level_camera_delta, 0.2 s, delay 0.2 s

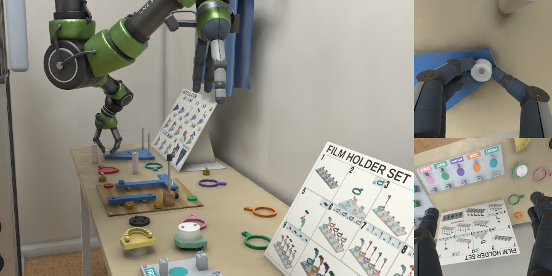R 9 89 803, -1 100 0, -21 -1 98, 126, tips 0 -75 146, 12 74 147, -12 74 147. L -387 448 1760, 6 100 -1, -98 6 17, 20, tips 0 19 143, 12 -19 146, -12 -19 146. Base. Camera 481, 1 22 98, 100 -3 0

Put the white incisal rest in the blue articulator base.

R500500500t500500500i500500500m500500500 L500506500500500500485t500484493i500516494m500515495 B500500500
